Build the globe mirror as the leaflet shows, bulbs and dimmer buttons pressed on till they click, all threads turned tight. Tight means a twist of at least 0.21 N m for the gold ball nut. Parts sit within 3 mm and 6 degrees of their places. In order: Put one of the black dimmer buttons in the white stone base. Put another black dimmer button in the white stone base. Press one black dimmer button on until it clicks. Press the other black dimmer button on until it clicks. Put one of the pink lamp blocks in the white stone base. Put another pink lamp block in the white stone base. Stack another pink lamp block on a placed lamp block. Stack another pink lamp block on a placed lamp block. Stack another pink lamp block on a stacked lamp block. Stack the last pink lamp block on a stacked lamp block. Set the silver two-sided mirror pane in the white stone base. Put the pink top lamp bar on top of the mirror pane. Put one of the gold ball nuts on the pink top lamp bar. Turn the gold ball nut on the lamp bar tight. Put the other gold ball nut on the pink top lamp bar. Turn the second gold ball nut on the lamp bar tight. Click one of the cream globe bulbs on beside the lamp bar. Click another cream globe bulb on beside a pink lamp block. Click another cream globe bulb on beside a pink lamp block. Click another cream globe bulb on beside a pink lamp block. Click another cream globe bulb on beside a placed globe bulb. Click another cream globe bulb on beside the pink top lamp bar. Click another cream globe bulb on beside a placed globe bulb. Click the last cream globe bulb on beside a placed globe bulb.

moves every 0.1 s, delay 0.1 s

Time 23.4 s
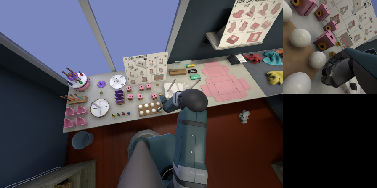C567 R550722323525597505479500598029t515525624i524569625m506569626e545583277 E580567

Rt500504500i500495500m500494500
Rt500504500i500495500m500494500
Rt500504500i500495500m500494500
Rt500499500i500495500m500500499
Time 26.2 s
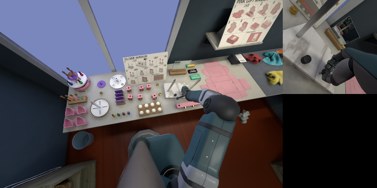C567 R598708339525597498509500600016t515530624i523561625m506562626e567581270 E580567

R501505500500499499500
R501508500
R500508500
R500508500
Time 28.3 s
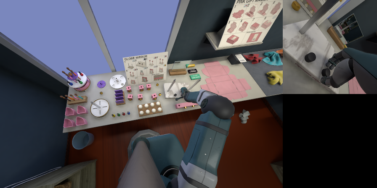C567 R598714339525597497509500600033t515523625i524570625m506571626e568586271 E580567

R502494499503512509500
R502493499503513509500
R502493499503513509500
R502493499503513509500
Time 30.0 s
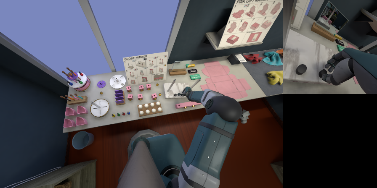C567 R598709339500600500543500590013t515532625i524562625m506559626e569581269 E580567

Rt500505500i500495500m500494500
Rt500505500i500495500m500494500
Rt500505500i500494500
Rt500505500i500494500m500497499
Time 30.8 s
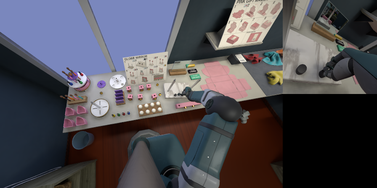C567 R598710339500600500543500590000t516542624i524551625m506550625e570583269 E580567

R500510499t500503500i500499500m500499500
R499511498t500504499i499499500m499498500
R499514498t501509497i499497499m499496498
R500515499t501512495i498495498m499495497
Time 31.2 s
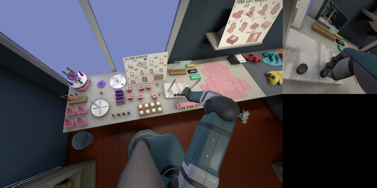C567 R599711340501600501543499590000t515543624i524550625m506550625e570584270 E580567

hold
hold
hold
R500504498
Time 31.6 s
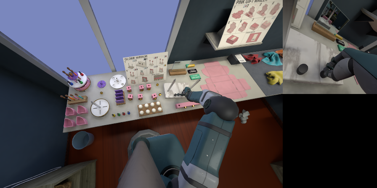C567 R599711340501600501543499590000t514543624i523550625m505549624e570584271 E580567

R497494498
R483490498500497500500i499495498
R469490498500495500500
R463495498500494500500
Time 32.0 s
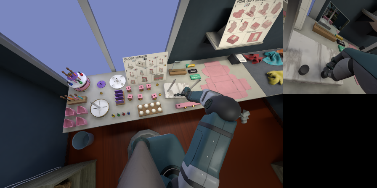C567 R595709338500600500541500591000t515543623i523550625m505549624e567581269 E580567

R464502499500494500500
R476508500500496500500
R490511500
R497511500t501508497i499497498m500497498
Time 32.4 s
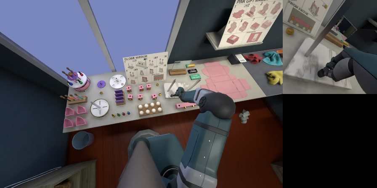C567 R581710338500600500533499594000t515544623i523550625m505549624e562580272 E580567

R499509500t501502500i500499500m501499500
R500512499499500500500t501506498i500498499m501497499
R500514499t502511496i499496498m500495498
R500515499i499496498
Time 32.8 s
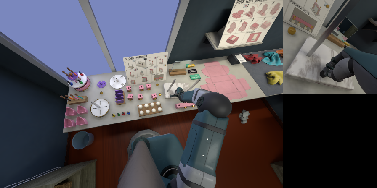C567 R581711339500600501533499594000t515543624i523550625m506549624e562581273 E580567

hold
hold
R500502499t501508497i499499499m500499499
R498490497t500492501i501512502m501513502
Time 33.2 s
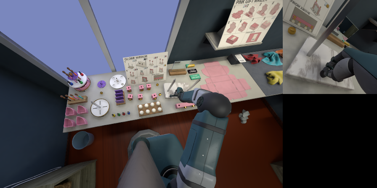C567 R581711339500600501533499594000t515543623i524550625m506549624e562580273 E580567

R490479490500499500500t500474502i502526502m501530502
R479474480500497500500t500471502i501529501m501532501
R469482471500496500500t500476500i499520499m499520499
R461492468500494500500t500487499i499510499m499508499
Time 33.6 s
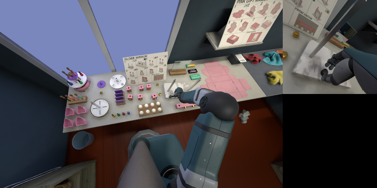C567 R575703332500600500530500595044t515519626i525577627m507579626e557569268 E580567

R455496471500492500500
R450496477500491500500
R447495492499489500500
R446494507499488500500
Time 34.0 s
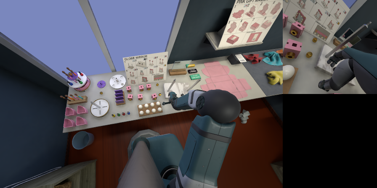C567 R555701320501600501518499598057t515511625i524583626m506583626e547563267 E580567

R448495520500489501500
R449495528500489501500
R451495531500490500500
R453494533500490500500
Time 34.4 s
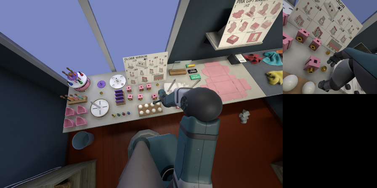C567 R536699328500600500503500600058t515510625i524583626m506583626e537564268 E580567

R454494534500491500500
R453494534500492501500
R453495533500492501500
R454495533501492500500
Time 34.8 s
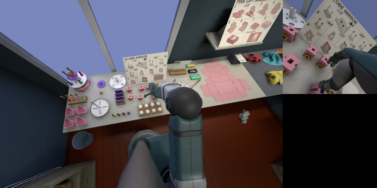C567 R516696342500600500489500599058t515510625i524583626m506583626e527567270 E580567

R456499532501493500500
R460504529500494500500
R474513518
R490518507501499501500
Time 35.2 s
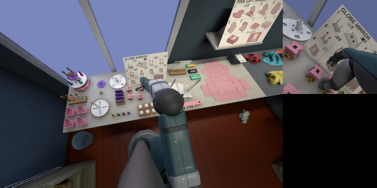C567 R497696356501600499478501598058t515510625i524583626m506583626e518576273 E580567

R498513501
hold
hold
hold
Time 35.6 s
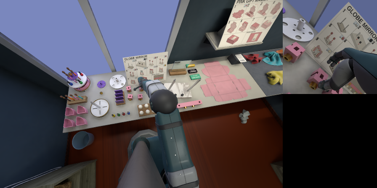C567 R494701358500600500477500597058t515510625i524583626m506583626e517582275 E580567

hold
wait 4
R500507498
R499515496
R499518497
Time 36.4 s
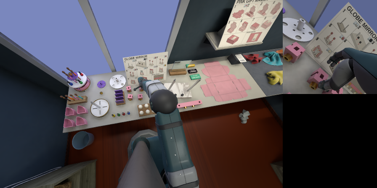C567 R494703357500600500477500597058t515510625i524583626m506583626e517584275 E580567

R500518498
R500515500
R500513500
R500508499
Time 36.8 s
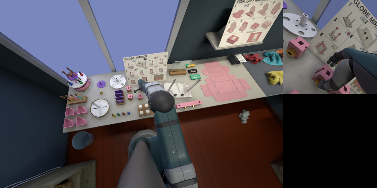C567 R494711357500600500477500597058t515510625i524583626m506583626e516589277 E580567

hold
hold
R500499500
hold
hold
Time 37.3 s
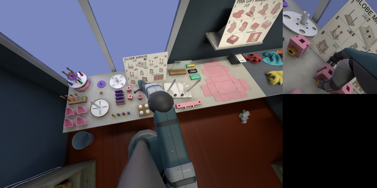C567 R494712357500600500477500597058t515510625i524583626m506583626e516589277 E580567

Rt500506500i500496500m500495500
hold
Ri500496500m500495500
Rt500504500i500494500m500494500
Rt500504500m500494500
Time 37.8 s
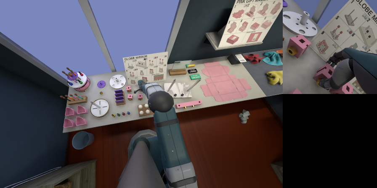C567 R494712357500600500477500597048t515515625i524580626m506578626e516589277 E580567

Rt500504500i500494500m500494500
Rt500504500i500493500m500494500
Rt500504500i500493500m500494500
Rt500501499i500498499m500499499
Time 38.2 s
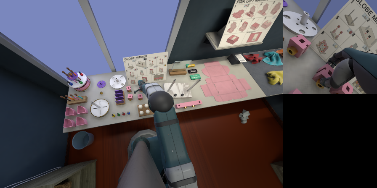C567 R494712357500600500477500597038t516519625i524572626m506572626e516589277 E580567

Rt500505499i499498499m500498499
Rt500510498i499497499m500497498
Rt501513498i499495499m500495498
R499500499501494496500t501512498
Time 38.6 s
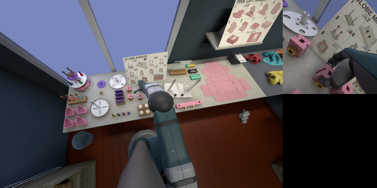C567 R494712357500600500477500597036t515519624i524571625m506571625e516589277 E580567

R498501498504484489500i499494499
R498501496508473481500m500494499
R498502494514464475500
R498504493518464474500
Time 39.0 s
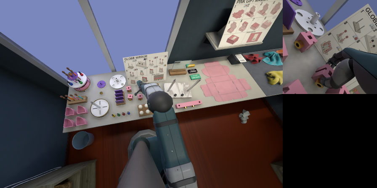C567 R494712356515599508455499590035t515520624i524571625m507571625e515589276 E580567

R499504493518471478500
R500497494514481485500
R500485497
R502472500
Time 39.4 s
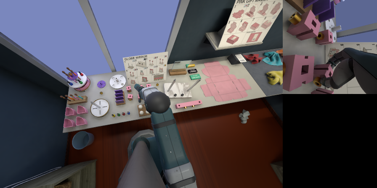C567 R494711355534583544421500561035t516520624i523571625m507571626e512586275 E580567

R504462500
R511459502500502500500
R521460505499505501500
R532463507499507501500
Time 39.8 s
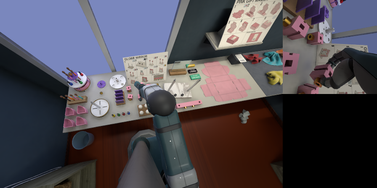C567 R496697355535583544422500562035t516520624i523571625m507571626e515576272 E580567

R540467508499509501500
R545469509498510501500
R547470510498510501500
R547470510499510501500
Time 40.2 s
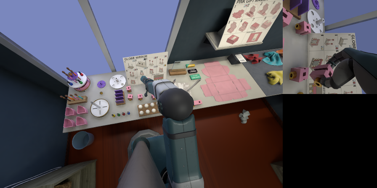C567 R514680359539585537431500573035t516520624i523571625m507571626e526563267 E580567

R547469510499510502500
R547469509499510502500
R547470509499509501500
R548471507499509501500
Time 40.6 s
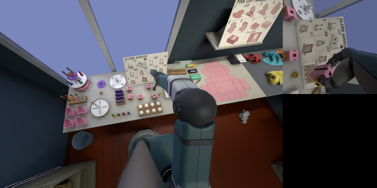C567 R532669363541586530441499581035t516520624i523571625m507571626e532558264 E580567

R549472505499510502500
R550475501499510502500
R551477498499510502500
R552480495500511502500
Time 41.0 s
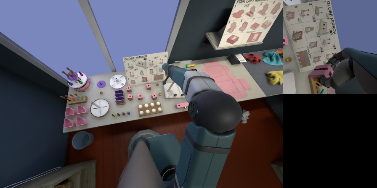C567 R552657365543588522454500589035t516520624i523571625m507570626e540554260 E580567

R553483491500511502500
R554485488499511502500
R554486486499511502500
R553488484499511502500
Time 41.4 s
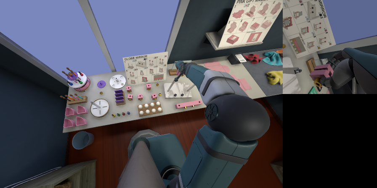C567 R575649362543589514469499595035t516520624i523571625m507570626e549551257 E580567

R553488484499511502500
R553488484500511501500
R552489484500510501500
R544491486499509502500
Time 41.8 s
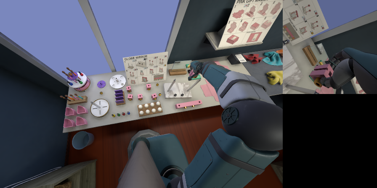C567 R600643354541591506488499599035t516520624i523571625m507570626e558550252 E580567

R532493490500507501500
R520495494500504500500
R509497497
Rt500510498i501495499m499494497
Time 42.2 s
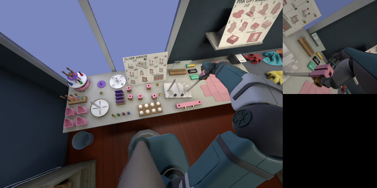C567 R612641351540592502496500600035t516520624i523571625m507570626e561550251 E580567

hold
hold
R490500498500500501500
R478500496500499502500
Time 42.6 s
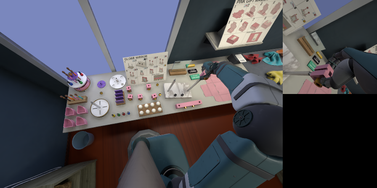C567 R612641351540592501496500600035t515520624i525570625m506570625e561549251 E580567

R465499495500499503500
R459499494500499504500
R465499495500499504500
R475499497499499503500
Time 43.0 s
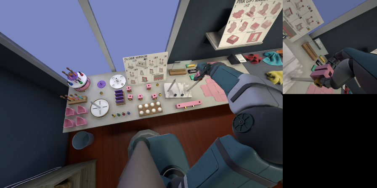C567 R597641348535593503495499600035t515520624i525570625m506570625e555545248 E580567

R487500499
R496500499
hold
hold
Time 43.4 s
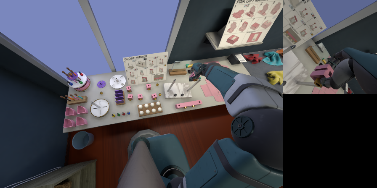C567 R592641347533594502494500600035t515520624i525570625m506570625e554544247 E580567

B501500500
B510500499
R500500500 B525500499
B538500500
